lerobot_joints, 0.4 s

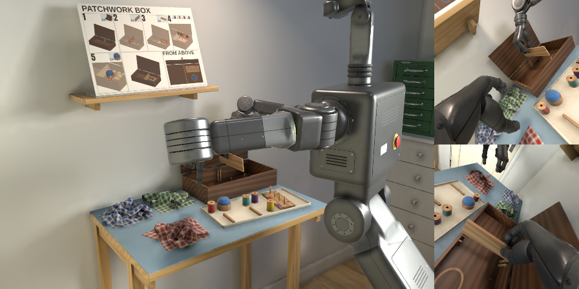R joints 69 30 -59 68 90 -72 -45, 576 -133 145, 0 0 -100, 29 96 0, 0, tips 16 41 124, 25 56 126, 4 56 125, -10 43 56, -22 42 51. L joints 94 68 -110 122 46 -23 42, 462 177 171, 26 -21 -94, -73 60 -34, 73, tips 15 -2 125, 24 -90 126, 6 -91 125, -10 -40 66, -21 -39 60. Torso joints 321. Base. Camera -393 1082 604, 62 -74 -26, -77 -64 -2
{"right_j1.pos": 69.0, "right_j2.pos": 30.1, "right_j3.pos": -59.3, "right_j4.pos": 67.8, "right_j5.pos": 90.0, "right_j6.pos": -72.2, "right_j7.pos": -44.9, "right_grip.pos": 0, "right_thumb_x.pos": 15.8, "right_thumb_y.pos": 40.5, "right_thumb_z.pos": 124.1, "right_index_x.pos": 24.9, "right_index_y.pos": 55.5, "right_index_z.pos": 125.7, "right_middle_x.pos": 4.3, "right_middle_y.pos": 55.5, "right_middle_z.pos": 125.1, "right_ring_x.pos": -9.9, "right_ring_y.pos": 43.0, "right_ring_z.pos": 55.6, "right_little_x.pos": -21.9, "right_little_y.pos": 42.0, "right_little_z.pos": 50.9, "left_j1.pos": 94.5, "left_j2.pos": 67.5, "left_j3.pos": -110.2, "left_j4.pos": 121.6, "left_j5.pos": 45.8, "left_j6.pos": -22.8, "left_j7.pos": 42.5, "left_grip.pos": 76, "left_thumb_x.pos": 15.4, "left_thumb_y.pos": -2.4, "left_thumb_z.pos": 124.5, "left_index_x.pos": 23.8, "left_index_y.pos": -90.4, "left_index_z.pos": 125.7, "left_middle_x.pos": 6.4, "left_middle_y.pos": -90.9, "left_middle_z.pos": 125.3, "left_ring_x.pos": -9.8, "left_ring_y.pos": -40.0, "left_ring_z.pos": 66.0, "left_little_x.pos": -21.1, "left_little_y.pos": -38.7, "left_little_z.pos": 59.8, "t1.pos": 321.2, "forward.pos": 0.0, "left.pos": 0.0, "turn_left.pos": 0.0}

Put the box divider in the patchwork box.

{"right_j1.pos": 68.9, "right_j2.pos": 29.0, "right_j3.pos": -59.1, "right_j4.pos": 64.8, "right_j5.pos": 90.8, "right_j6.pos": -72.8, "right_j7.pos": -49.3, "right_grip.pos": 0, "right_thumb_x.pos": 16.6, "right_thumb_y.pos": 67.9, "right_thumb_z.pos": 111.0, "right_index_x.pos": 20.8, "right_index_y.pos": 40.5, "right_index_z.pos": 119.5, "right_middle_x.pos": 4.9, "right_middle_y.pos": 42.1, "right_middle_z.pos": 117.9, "right_ring_x.pos": -10.0, "right_ring_y.pos": 43.2, "right_ring_z.pos": 55.3, "right_little_x.pos": -21.5, "right_little_y.pos": 42.0, "right_little_z.pos": 50.9, "left_j1.pos": 94.5, "left_j2.pos": 67.5, "left_j3.pos": -110.2, "left_j4.pos": 121.6, "left_j5.pos": 45.8, "left_j6.pos": -22.8, "left_j7.pos": 42.5, "left_grip.pos": 76, "left_thumb_x.pos": 15.5, "left_thumb_y.pos": -2.5, "left_thumb_z.pos": 124.4, "left_index_x.pos": 23.7, "left_index_y.pos": -90.6, "left_index_z.pos": 125.7, "left_middle_x.pos": 6.4, "left_middle_y.pos": -91.3, "left_middle_z.pos": 125.3, "left_ring_x.pos": -9.8, "left_ring_y.pos": -39.9, "left_ring_z.pos": 66.0, "left_little_x.pos": -20.8, "left_little_y.pos": -38.7, "left_little_z.pos": 59.8, "t1.pos": 321.2, "forward.pos": 0.0, "left.pos": 0.0, "turn_left.pos": 0.0}
